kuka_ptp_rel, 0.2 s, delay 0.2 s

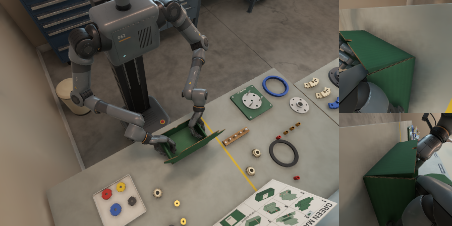R joints 3 29 -27 107 43 -37 -76, 577 -120 899, 74 0 -68, 6 100 6, 28, tips 18 31 121, 26 76 124, 6 76 124, -15 77 121. L joints 17 39 -47 104 24 -38 -64, 592 106 893, 81 13 -57, 8 94 32, 13, tips 16 -34 123, 25 -64 124, 6 -62 124, -14 -60 121. Torso joints 761. Base. Camera 820 -286 1892, -39 28 -88, 56 83 2

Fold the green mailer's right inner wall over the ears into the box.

R: PTP_REL {A1 1.14, A2 -1.77, A3 -2.35, A4 -1.43, A5 -9.40, A6 -2.57, A7 1.07}
R: GRIP(2.3)
R: SET_thumb({thumb_x -0.6, thumb_y -6.4, thumb_z 2.6})
R: SET_index({index_x -0.8, index_y -0.6, index_z 0.2})
R: SET_middle({middle_x 0.0, middle_y -5.4, middle_z -0.1})
R: SET_ring({ring_x 0.5, ring_y -7.7, ring_z 0.0})
L: PTP_REL {A1 0.15, A2 -0.09, A3 -0.05, A4 -0.21, A5 0.11, A6 0.00, A7 -0.05}
L: GRIP(11.3)
